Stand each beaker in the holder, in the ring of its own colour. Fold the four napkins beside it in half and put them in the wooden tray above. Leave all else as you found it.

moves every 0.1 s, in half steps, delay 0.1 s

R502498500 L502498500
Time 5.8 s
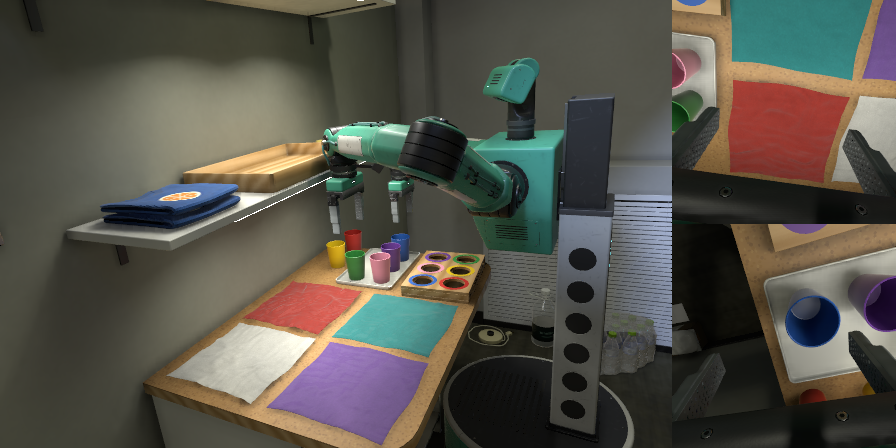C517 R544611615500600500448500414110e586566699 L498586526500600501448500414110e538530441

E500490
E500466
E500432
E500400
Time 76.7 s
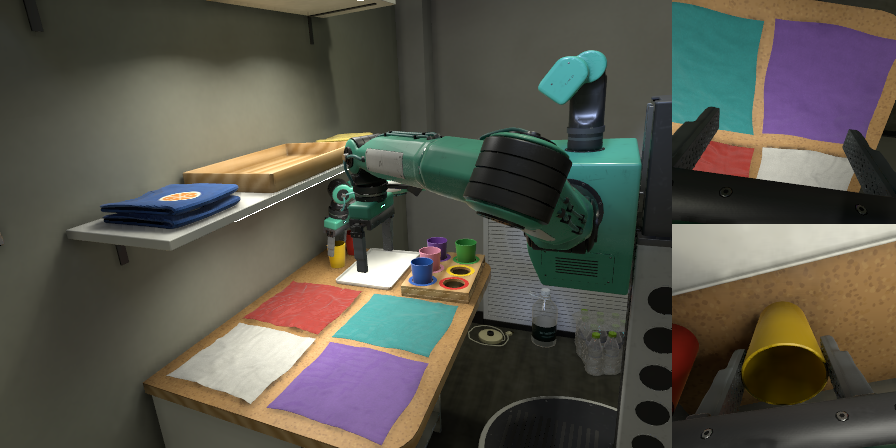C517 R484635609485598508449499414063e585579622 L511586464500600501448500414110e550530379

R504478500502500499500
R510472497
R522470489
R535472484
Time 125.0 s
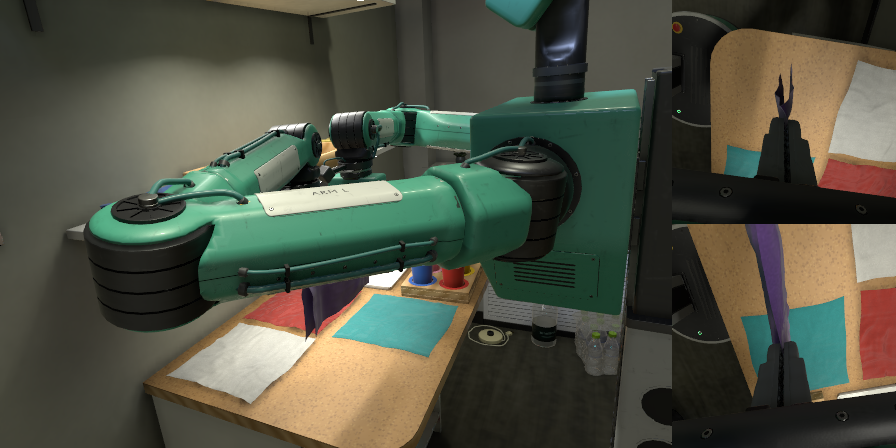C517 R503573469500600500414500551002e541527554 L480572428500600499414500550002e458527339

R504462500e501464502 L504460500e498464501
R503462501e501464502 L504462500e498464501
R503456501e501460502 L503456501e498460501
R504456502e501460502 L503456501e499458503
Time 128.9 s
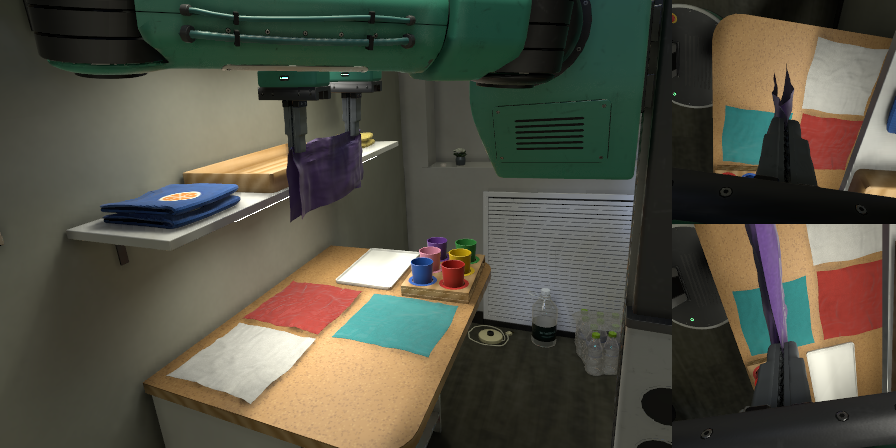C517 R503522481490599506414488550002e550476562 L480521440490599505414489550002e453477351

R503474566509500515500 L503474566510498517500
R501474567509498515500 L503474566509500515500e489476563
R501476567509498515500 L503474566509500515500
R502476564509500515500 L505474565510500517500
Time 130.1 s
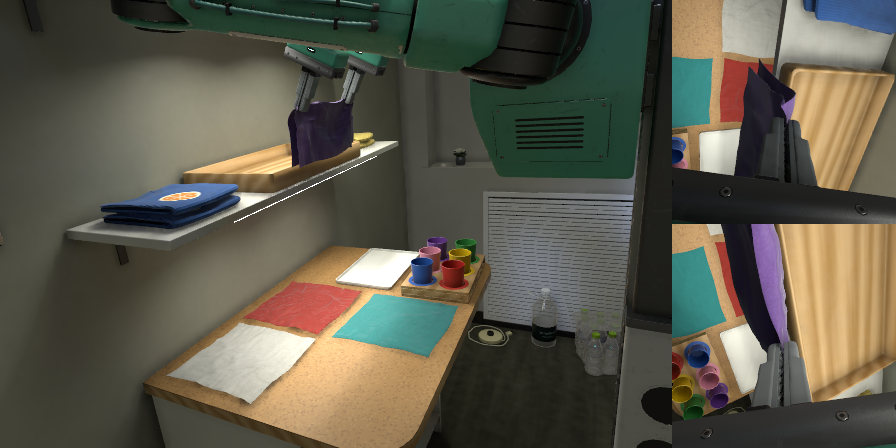C517 R502507524457587524424451542002e587473581 L480506483457587523424451542002e453463392

R486486562509500515500 L486486562510500517500
R483490560509500515500 L482488563510500517500
R478494560509500515500 L479492562509500515500
R474494561509500515500 L475496559509500515500
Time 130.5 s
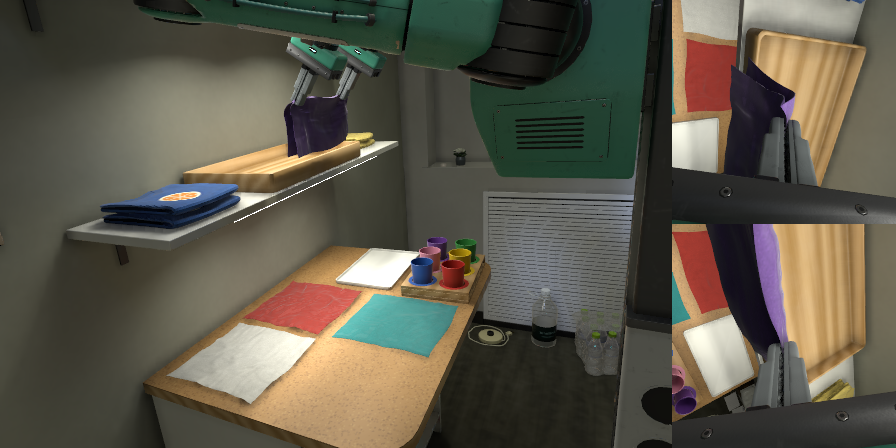C517 R498505538448580529430440539002e596476583 L476504497447580529430440538002e455461402

R470496558508500516500 L470498558509500515500
R468498555507500515500 L467498553508500514500
R463498551506500510500 L462498549506500510500
R459500544505500509500 L458498547505500509500e506504522
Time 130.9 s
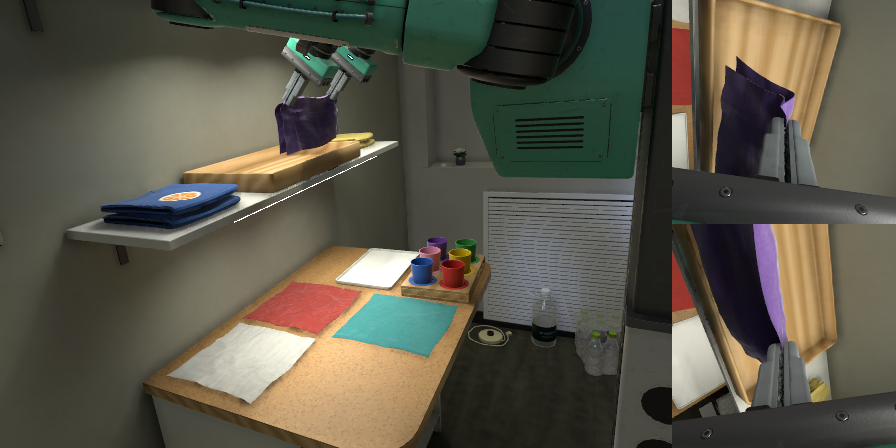C517 R491505551440573533436432535002e601479585 L469504510440573533436432535002e457462410

R453500538e486504499 L451500539e506502517
R451500535502500503500e476498496 L451502535502502503500
R449500531 L450504530
R448504527 L448506527
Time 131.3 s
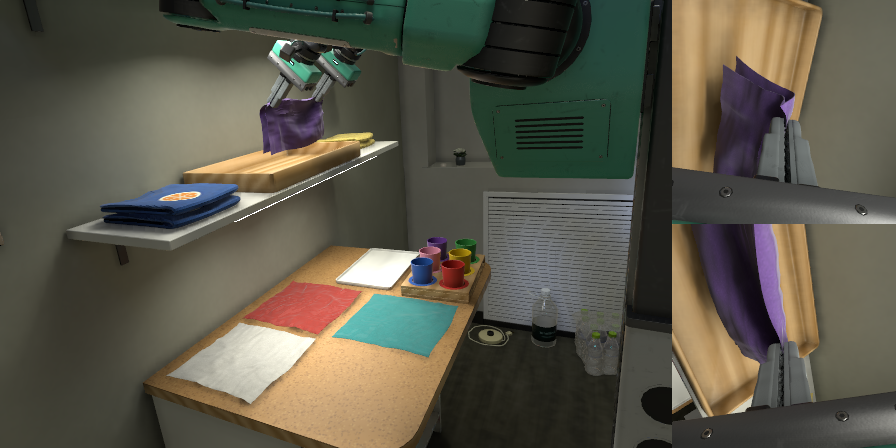C517 R481506560439571534438430534002e597480584 L458505518438571534438430535002e458463413

R450508526 L450508526
R455510525 L453510526
R456512524 L456512524
R458514523 L458514523
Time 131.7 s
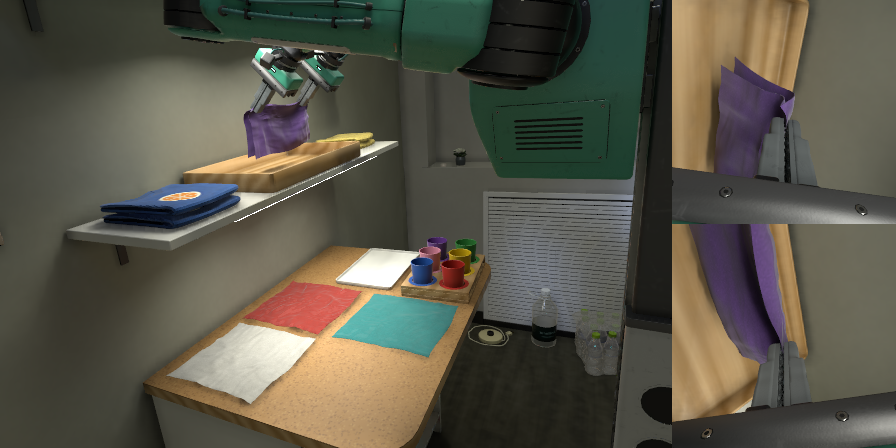C517 R469509567439571534438430534002e590481583 L447508525438571534438430535002e458467415

R458514523 L459514520
R458514523 L457514522e505512520
R457514522 L458514523
R459514520 L460514522
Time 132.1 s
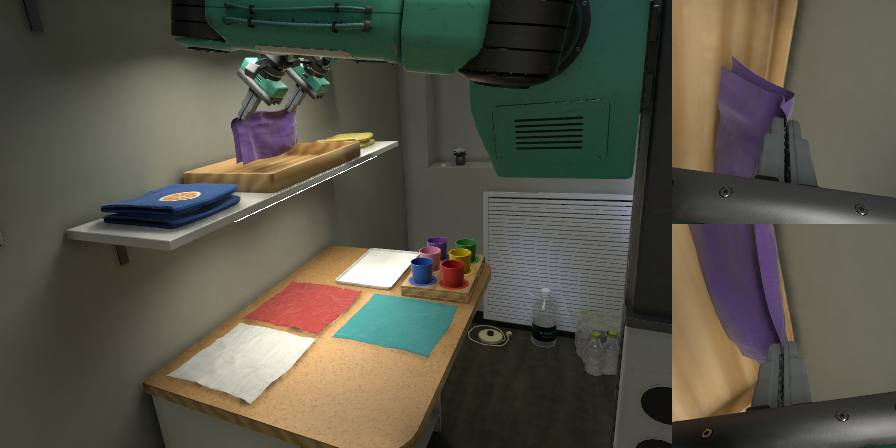C517 R461512572439571534438430534002e584483581 L438511531438571534438430534002e459470419

R461514521 L462514518501500502500
R465512519 L464512517
R471508513 L472510515
R477506509 L478506511
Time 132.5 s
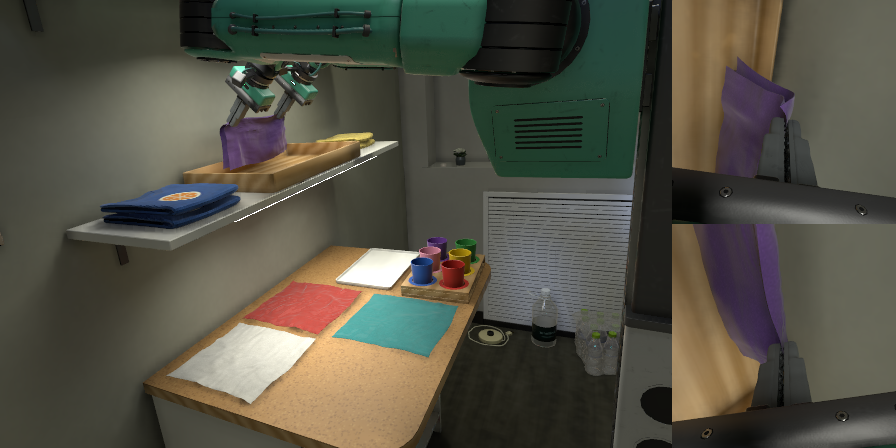C517 R453516576439571534438430534002e578485579 L430515535438571534438429534002e460473423

R487502506 L487502506
R492500502 L494500501
L497498499
hold
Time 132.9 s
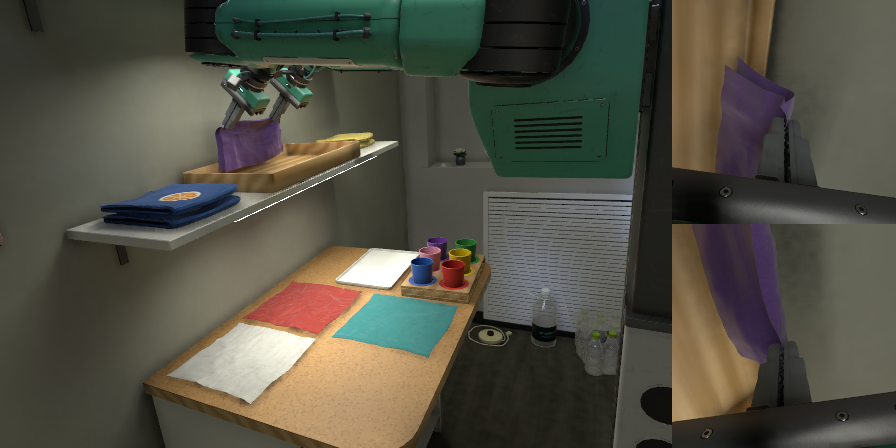C517 R450517578438571534438430534002e576485578 L428515537438571534438429534002e460474424

hold
hold
hold
L501498495
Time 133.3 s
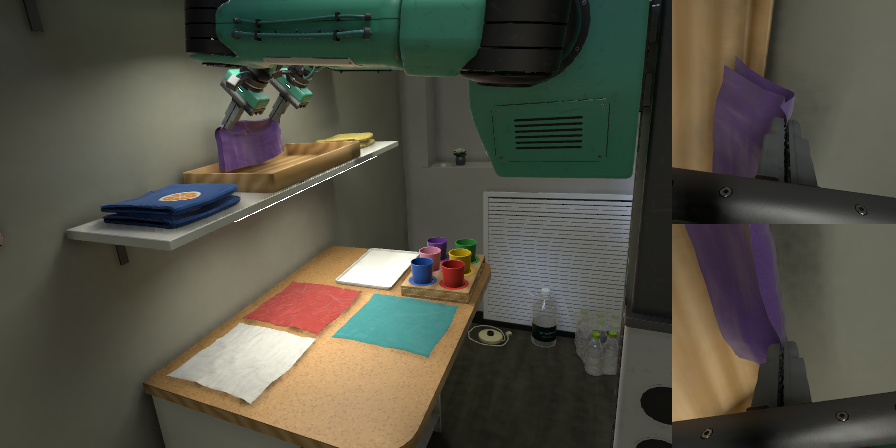C517 R450517578438571534438430534002e576485578 L428515537438571534438429534002e460474424

R500496493 L502498492
hold
L500498493
hold
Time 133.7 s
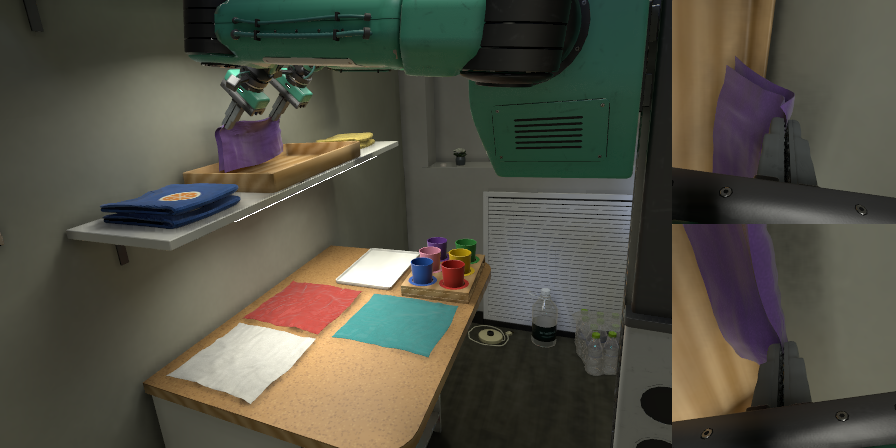C517 R450516577438571534438430534002e576485578 L428515536438571534438429534002e460474423

hold
hold
hold
hold
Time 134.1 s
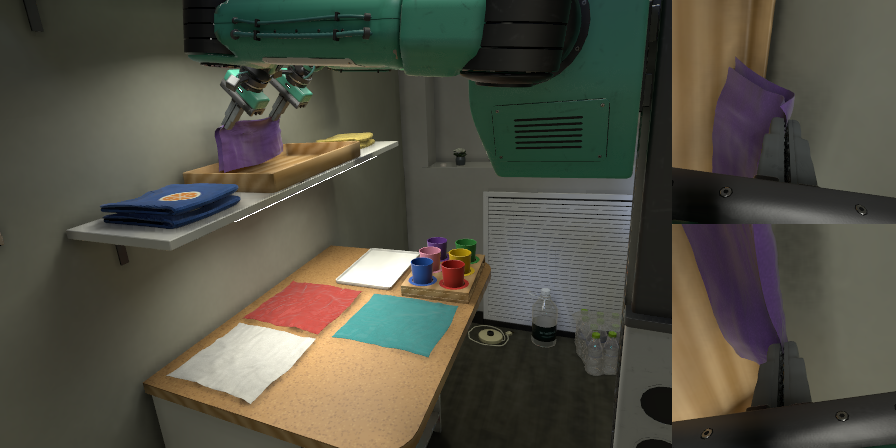C517 R450516577438571534438430534002e576485578 L428515536438571534438429534002e460474423

hold
R503500493 L504500495
R506502491 L506502494
R511506491 L510506489
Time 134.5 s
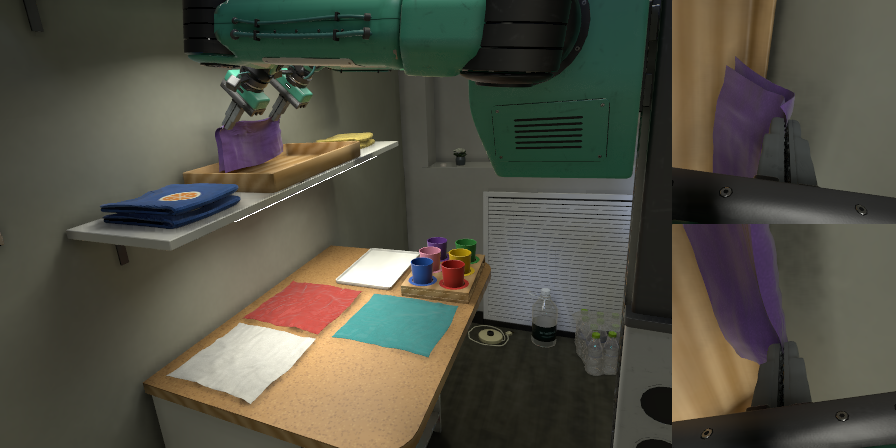C517 R451517577438571534438430534002e576485578 L428516536438571534438429534002e460474423

R516508488 L515510486
R521512485 L519514486
R523514484501498502500 L521516485500498500500
R524518485 L523518484e499502498
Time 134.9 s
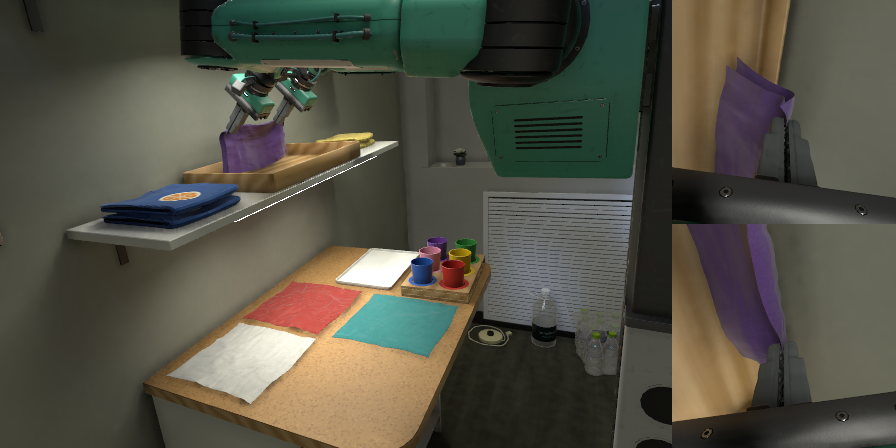C517 R455520574438570534438429534002e580487580 L433520533438571534438429534002e459476421

R524520485 L525520483
R525520483 L525520483
R524522481e512502504 L525522483
R523522484e511504503 L523522484
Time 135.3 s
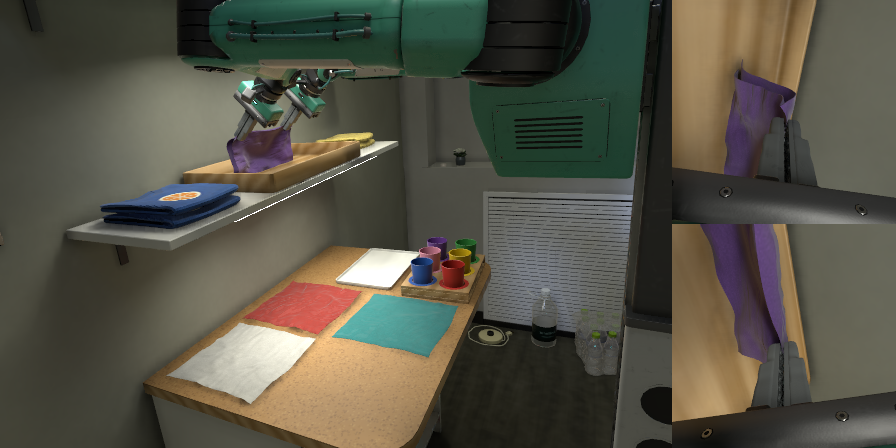C517 R459525572437570534438429533002e584488581 L437524531438571534438429534002e458476420

R524520485 L523522484
R525522483 L524522485
R525524483 L524522485
R524522485 L523522484
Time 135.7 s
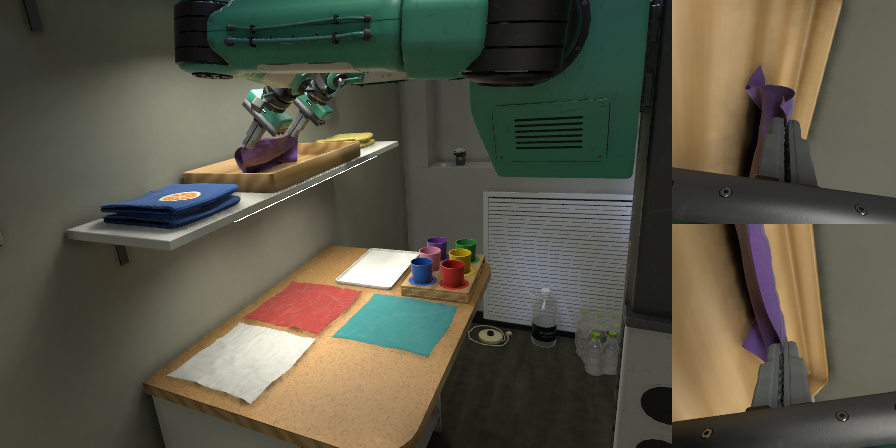C517 R464530569437570534438429534002e587491582 L442529528437570534438429534002e457478419

R522520486 L523524484
R519522486 L521522485
R519522486 L521520488
R521522488 L521522488
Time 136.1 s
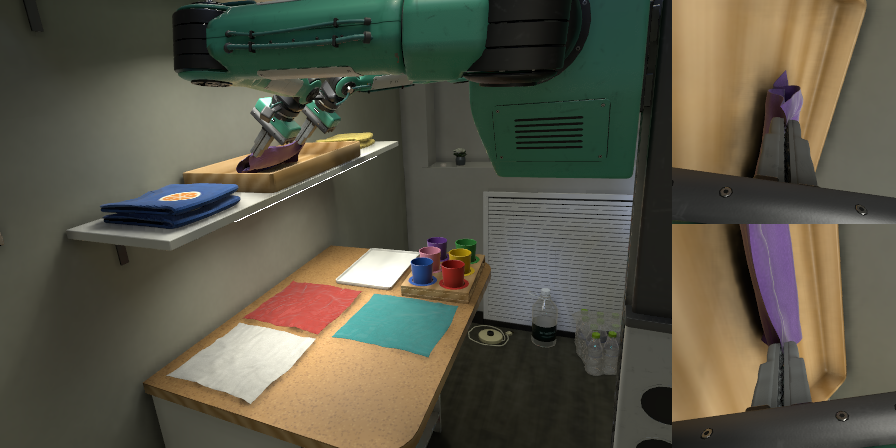C517 R469536567437570534438429533002e590493583 L447535526438571534438429534002e457481418

R519520486 L521522488
R518522487 L518522487
R518520487 L518522487
R516518488 L516520488
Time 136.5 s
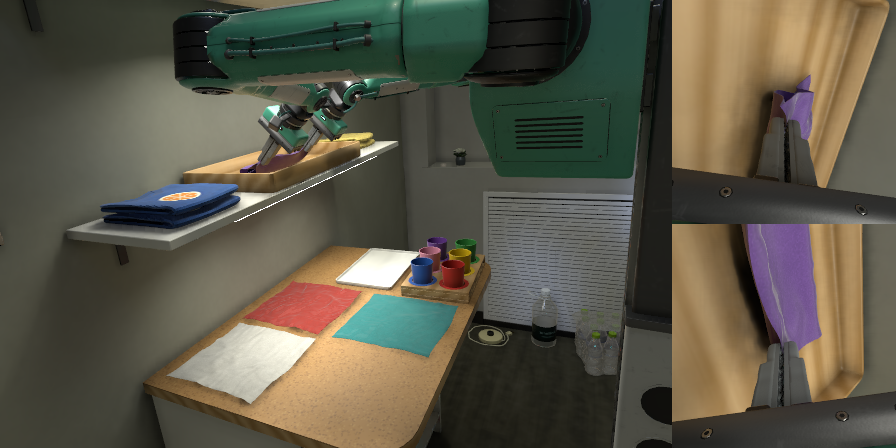C517 R472540565437570534438429533002e593495583 L450539524438571534438429534002e457484417

R515516491 L514516489
R511512491 L511510491e500504500
R506506494 L508506493e500502500
R502500496 Le501498502
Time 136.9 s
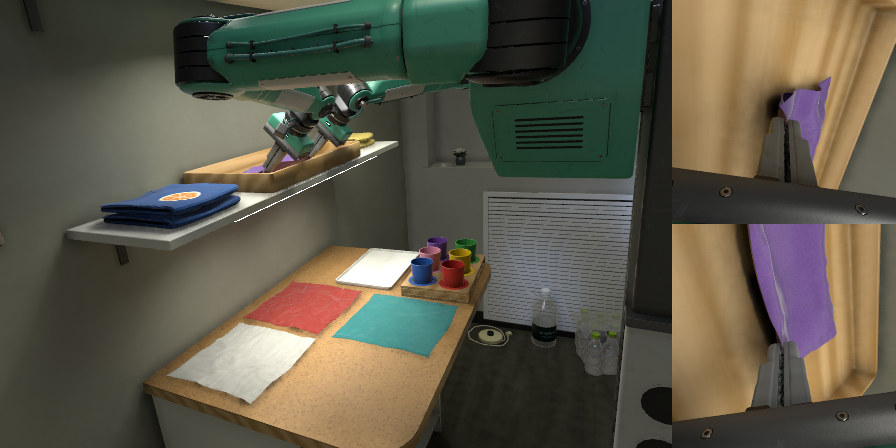C517 R475543564437570534438429533002e594497583 L452542523438570534438429534002e456485417

hold
L501498497
hold
hold
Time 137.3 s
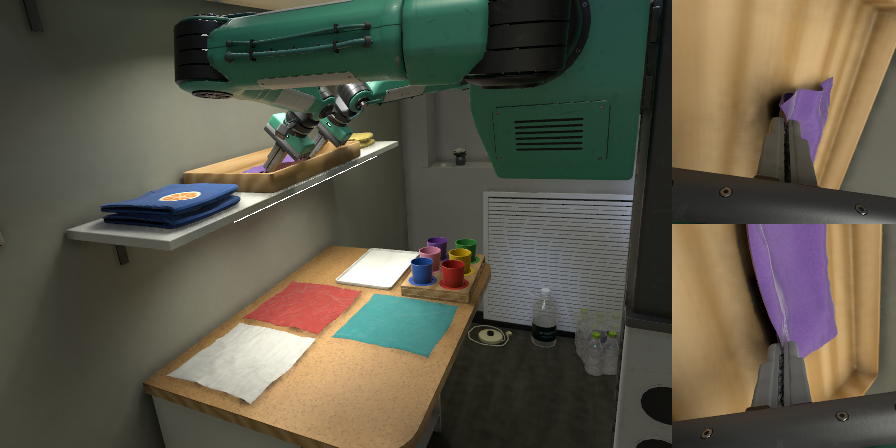C517 R475543564438570534438429534002e595497583 L452542523438571534438429534002e457484418

R504498495499500498500 L502498496501500497500
R506498494 L506498494
R509496492498500497500 L509498492498500497500
R514496489497500495500 L513498490497500495500
R518496487497500490500 L516496488496500493500
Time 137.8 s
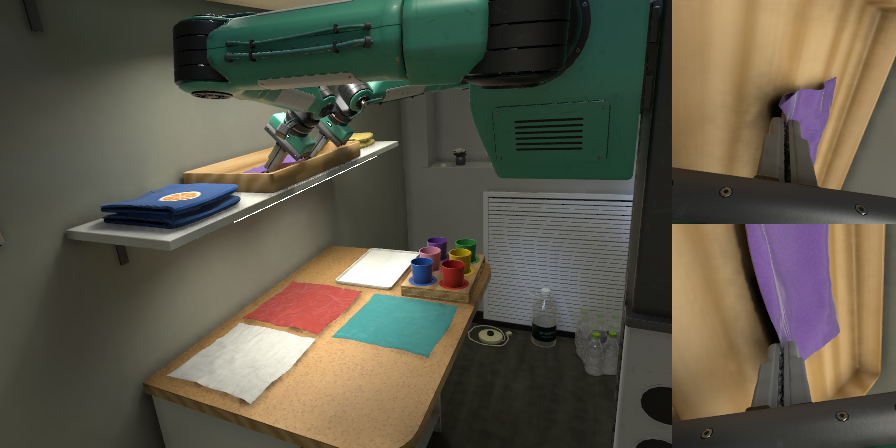C517 R476543563439572533437431535002e595496584 L453542522439572533436431534002e456484417

R518496487497500490500e498486501 L519496486495500491500
R518496487495502491500 L519496486497500490500
R519498486495502491500 L519498486497500490500
R519498486495500489500 L519498486495500491500
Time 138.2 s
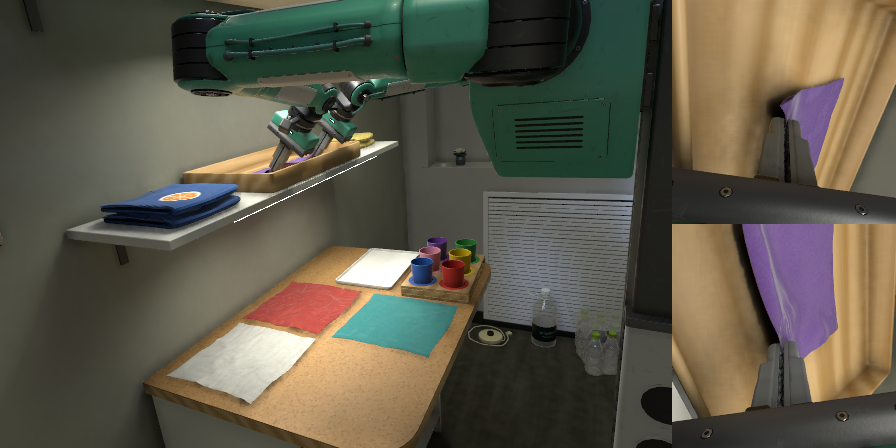C517 R480543561445578530432437538002e595494584 L458542519445578530432437537002e456484416

R521496488495500489500 L518496487495500491500
R519496489495500491500 L516496488497500490500
R514496489496500493500 L516498488498500492500
R511496491 L513498490497500495500
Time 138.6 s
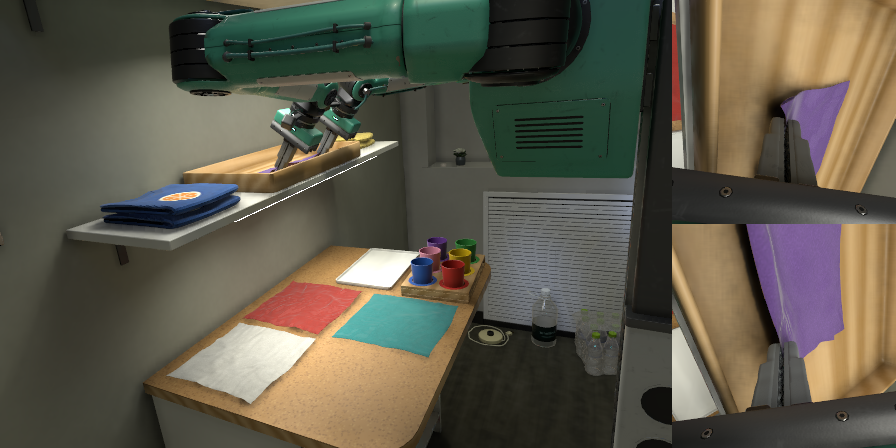C517 R484543559450582527428443540002e596493584 L461542518450582528428443539002e456484416

R508498493501500497500 L508498493
R504498495499500498500 L503498498499500498500
hold
L501498497
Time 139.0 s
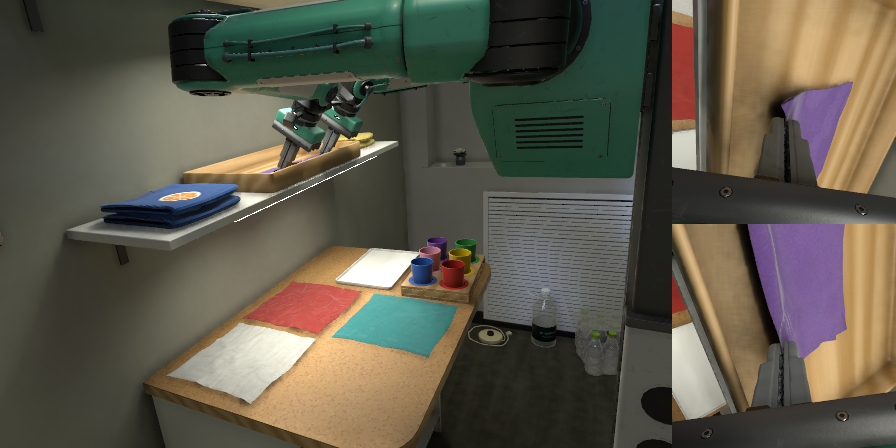C517 R485543558451583527427444540002e596493584 L462542517451583527427444539002e456484416

hold
R502498496500500500514 L501498495500500500514
hold
hold
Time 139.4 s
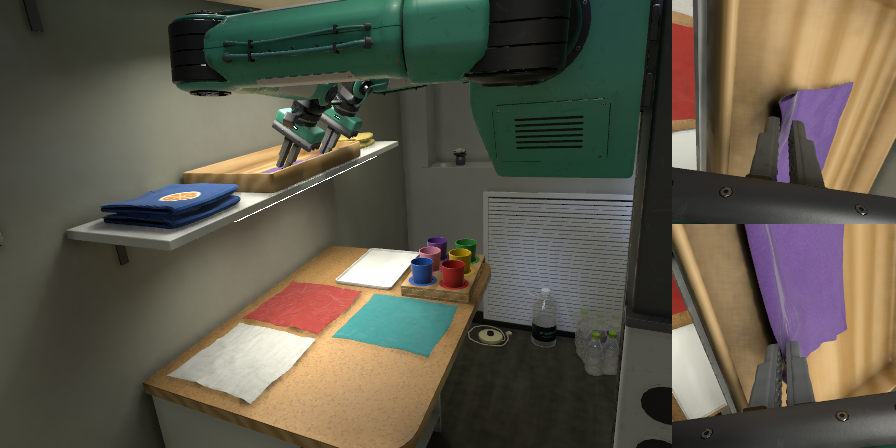C517 R485543558451583526427445540016e596493584 L462542517451583527427444540016e456484416

hold
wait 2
R502494496 L502494496
R504492495 L504492495
R506488494 L507488496
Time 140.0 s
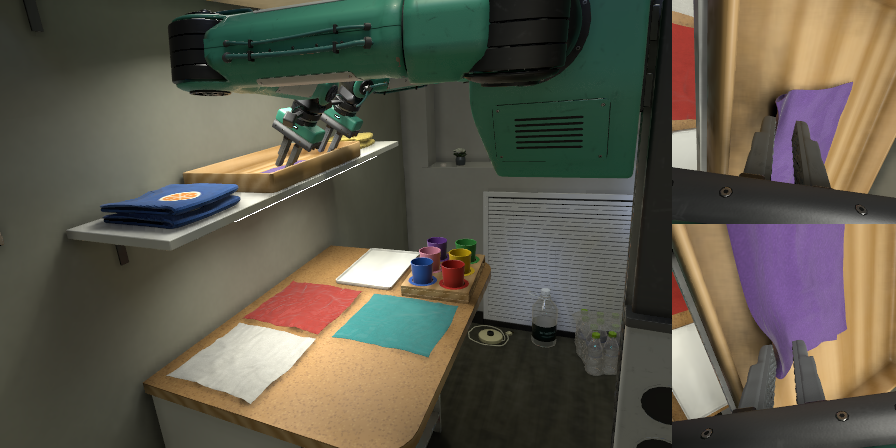C517 R485542558451583526427445540016e597492584 L462541517451583527427444540016e456483416

R508484493 L508484493
R509480492 L511482491
R510478489502500499504 L511480491500500500504
R513476487 L514476492
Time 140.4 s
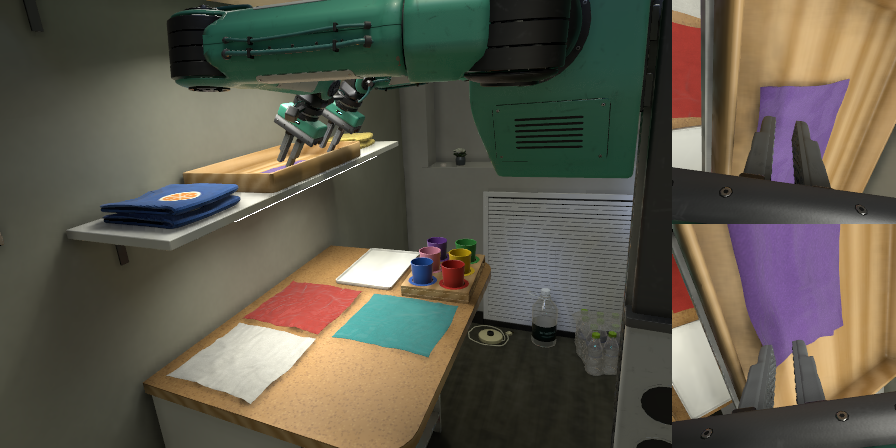C517 R487539557451583527427444540020e597491584 L464538516451583527427444540017e456482415

R516472488500500500505 L516472488500500500508
R519470489 L518470487
R518470487 L518470487
R513476490 L515476491
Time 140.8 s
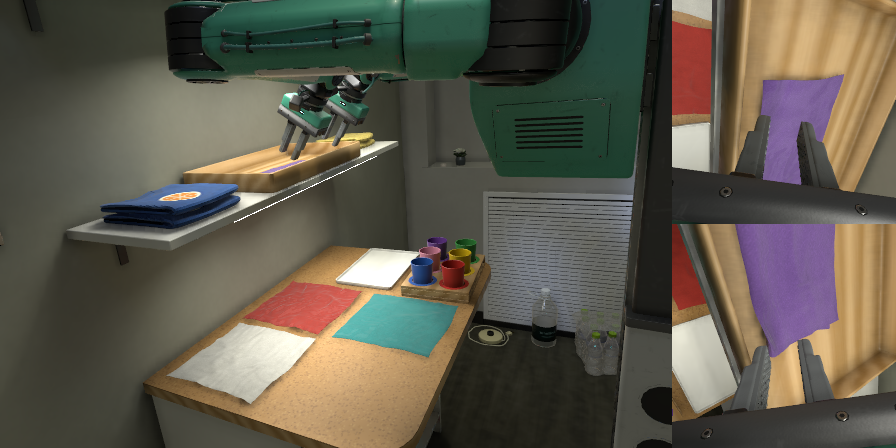C517 R490533555451583527427444540025e600489585 L468532514451583527427444540025e456479415

R509484492 L508484493
L504492495
hold
hold
